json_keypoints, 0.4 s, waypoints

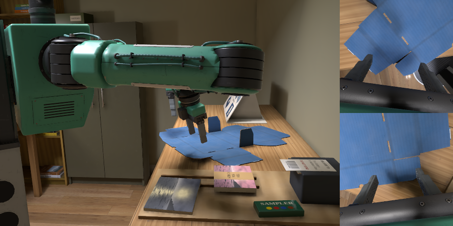R 482 -190 81, 26 7 -96, -12 -99 -10, 75. L 572 77 109, 6 -6 -100, -82 -57 -2, 92. Base. Camera -117 -1064 392, 48 85 -21, 87 -50 -3
{"right": {"points": [450.8, -198.5, 197.0, 487.8, -143.6, 86.3, 476.5, -237.4, 76.7]}, "left": {"points": [564.8, 83.9, 228.7, 526.4, 44.9, 108.2, 618.5, 108.2, 110.2]}, "base": [0.0, 0.0, 0.000]}

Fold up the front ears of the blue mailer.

{"right": {"points": [483.4, -228.1, 178.9, 495.7, -154.6, 70.0, 485.0, -262.5, 51.5]}, "left": {"points": [545.5, 98.3, 206.7, 518.4, 33.0, 94.8, 569.4, 131.4, 80.8]}, "base": [0.0, -0.1, -0.001]}
